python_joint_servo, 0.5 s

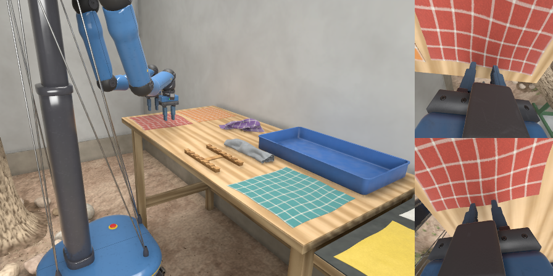R joints -44 21 75 0 -96 -43, 427 120 48, 0 0 -100, 100 -6 0, 33. L joints 23 6 96 0 -102 -116, 441 368 47, 0 1 -100, -100 6 0, 35. Torso joints 735. Base. Camera -261 -1316 478, 52 79 -32, 84 -54 1
right.servo_j([-0.768, 0.364, 1.316, -0.001, -1.682, -0.744])
right.gripper.move(0.033)
left.servo_j([0.394, 0.101, 1.675, -0.008, -1.777, -2.026])
left.gripper.move(0.035)
torso.move(0.735)
base.move(0.000, 0.000, 0.000)

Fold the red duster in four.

right.servo_j([-0.775, 0.362, 1.257, -0.001, -1.622, -0.737])
left.servo_j([0.394, 0.095, 1.625, -0.008, -1.721, -2.026])
